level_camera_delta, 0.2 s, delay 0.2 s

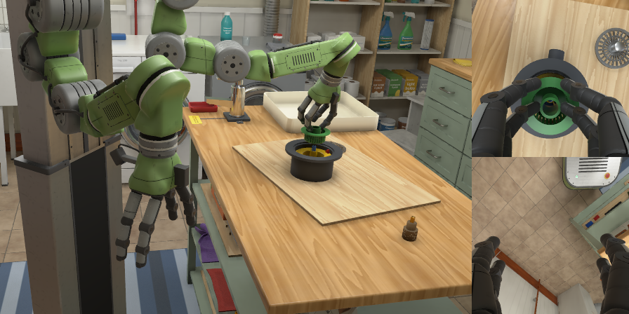R -103 477 790, 0 100 0, 45 0 89, 126, tips 18 -74 147, 18 74 147, -18 74 147, -18 -74 147. L 258 528 1552, -18 94 29, 84 0 54, 24, tips 18 20 147, 18 -20 147, -18 -20 147, -18 21 147. Base. Camera 696, 2 39 92, 100 -5 0

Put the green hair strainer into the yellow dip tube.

R500500500r500500500 L500515499499499501501t500500500i500500501m500506498r500493498 B500500500
